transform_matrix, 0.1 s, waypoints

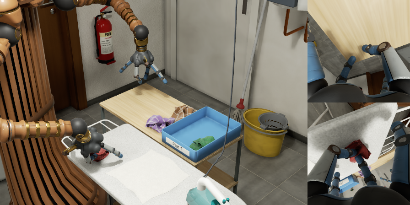R 437 -207 920, -7 56 -83, -4 83 56, 1, tips 0 -22 176, 116 0 177, -1 -2 175, -116 0 177. L 417 411 979, 0 0 -100, -15 -99 0, 34, tips 0 27 179, 146 0 157, 0 -27 179, -146 0 158. Base. Camera 1269 -1575 2124, -32 80 -52, 93 36 -2
right matrix: -0.997 -0.038 -0.066 0.437 -0.069 0.827 0.558 -0.207 0.033 0.561 -0.827 0.920; gripper: 0.001; thumb: 0.000 -0.022 0.176; index: 0.116 0.000 0.177; middle: -0.001 -0.002 0.175; ring: -0.116 0.000 0.177
left matrix: 0.988 -0.153 -0.001 0.417 -0.153 -0.988 0.003 0.411 -0.001 -0.003 -1.000 0.979; gripper: 0.034; thumb: 0.000 0.027 0.179; index: 0.146 0.000 0.157; middle: 0.000 -0.027 0.179; ring: -0.146 0.000 0.158
base: 0.000 0.000 0.000

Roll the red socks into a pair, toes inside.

right matrix: -0.998 -0.031 -0.061 0.435 -0.059 0.842 0.536 -0.210 0.035 0.539 -0.842 0.920; gripper: 0.000; thumb: 0.000 -0.005 0.166; middle: 0.000 -0.027 0.154; ring: -0.116 0.000 0.176
left matrix: 0.989 -0.148 0.003 0.417 -0.148 -0.989 0.013 0.412 0.001 -0.014 -1.000 0.979; ring: -0.146 0.000 0.157
base: 0.000 0.000 -0.001
